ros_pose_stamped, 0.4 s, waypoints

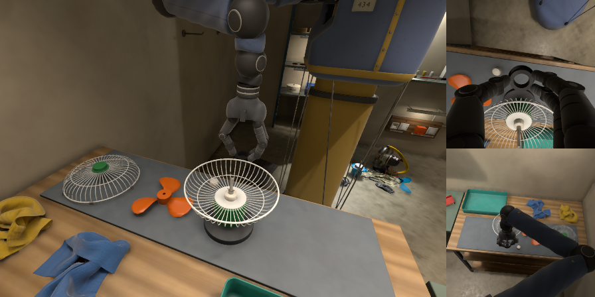R 615 -299 151, 0 1 -100, -14 99 1, 39, tips 0 -31 176, 15 30 178, -15 31 178. Base. Camera 1147 -139 490, -79 -34 -51, -41 91 4
pose: {position: {x: 0.6151, y: -0.2990, z: 0.1508}, orientation: {x: 0.072, y: -0.997, z: -0.004, w: 0.002}}
gripper: {position: 0.0389}
thumb: {thumb_x: 0.0000, thumb_y: -0.0310, thumb_z: 0.1760}
index: {index_x: 0.0152, index_y: 0.0303, index_z: 0.1776}
middle: {middle_x: -0.0152, middle_y: 0.0306, middle_z: 0.1779}
base: {forward: 0.0000, left: 0.0000, turn_left: 0.000}

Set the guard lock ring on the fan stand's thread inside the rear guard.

pose: {position: {x: 0.6622, y: -0.2923, z: 0.2097}, orientation: {x: 0.220, y: -0.975, z: -0.006, w: 0.005}}
gripper: {position: 0.0244}
thumb: {thumb_x: 0.0000, thumb_y: -0.0148, thumb_z: 0.1710}
index: {index_x: 0.0152, index_y: 0.0188, index_z: 0.1746}
middle: {middle_x: -0.0152, middle_y: 0.0157, middle_z: 0.1739}
